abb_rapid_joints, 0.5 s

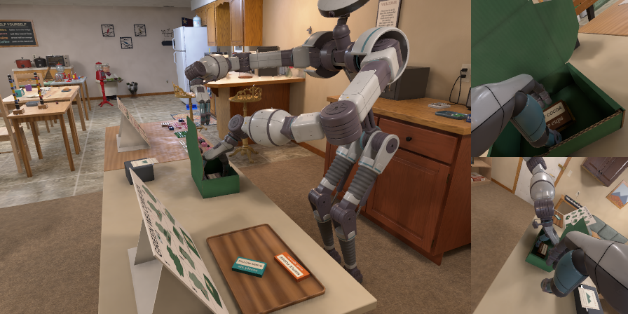R joints 105 58 -85 96 112 -61 -49, 711 -230 237, 1 0 -100, 16 99 0, 34, tips 22 31 153, 29 86 154, 6 86 155. L joints 88 32 -89 99 29 -68 76, 753 9 36, 3 0 -100, -100 6 -3, 70, tips 21 -10 153, 30 -101 155, 5 -100 155. Torso joints 475. Base. Camera 1126 1207 586, -35 -87 -35, -93 38 -2
T_ROB_R: MoveAbsJ [104.8,57.5,-85.3,96.5,112.1,-61.2,-49.5], vmax, fine, tool0;
T_ROB_R: g_MoveTo 34.0;
T_ROB_R: Set_thumb [21.5,31.3,153.5];
T_ROB_R: Set_index [29.3,85.6,154.4];
T_ROB_R: Set_middle [5.8,85.7,154.7];
T_ROB_L: MoveAbsJ [88.2,31.6,-89.4,98.9,28.6,-67.8,76.2], vmax, fine, tool0;
T_ROB_L: g_MoveTo 70.0;
T_ROB_L: Set_thumb [21.4,-10.2,153.1];
T_ROB_L: Set_index [29.8,-100.7,154.9];
T_ROB_L: Set_middle [5.3,-100.5,154.7];
Set_torso [475.1];
Set_base [0.0,0.0,0.0];

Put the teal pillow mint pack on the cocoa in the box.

T_ROB_R: MoveAbsJ [104.7,57.5,-85.4,96.4,112.1,-61.2,-49.5], vmax, fine, tool0;
T_ROB_R: g_MoveTo 33.6;
T_ROB_R: Set_thumb [21.6,31.3,153.5];
T_ROB_R: Set_index [29.3,86.0,154.4];
T_ROB_R: Set_middle [5.8,86.2,153.9];
T_ROB_L: MoveAbsJ [94.1,34.1,-86.3,105.9,35.7,-74.8,74.6], vmax, fine, tool0;
T_ROB_L: g_MoveTo 65.3;
T_ROB_L: Set_thumb [21.5,-15.3,153.1];
T_ROB_L: Set_index [29.7,-101.4,154.9];
T_ROB_L: Set_middle [6.3,-101.4,154.7];
Set_base [-0.1,0.0,0.0];
